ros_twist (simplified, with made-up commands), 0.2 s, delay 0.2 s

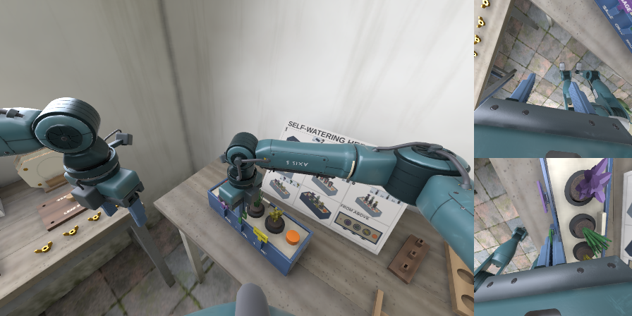R 433 16 139, 0 2 -100, 75 -66 -1, 3. L 333 252 245, 1 2 -100, -24 -97 -2, 67. Base. Head 4 38. Camera 115 5 576, 79 5 -62, 6 -100 0

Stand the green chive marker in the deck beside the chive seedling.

right_twist: {linear: {x: -0.002, y: -0.001, z: -0.024}, angular: {x: 0.00, y: 0.00, z: 0.00}}
right_gripper: {position: 0.000}
left_twist: {linear: {x: 0.000, y: 0.000, z: 0.000}, angular: {x: 0.00, y: 0.00, z: 0.00}}
left_gripper: {position: 0.068}
cmd_vel: {linear: {x: 0.000, y: 0.000}, angular: {z: 0.00}}
head: {pan: 0.00, tilt: 0.00}
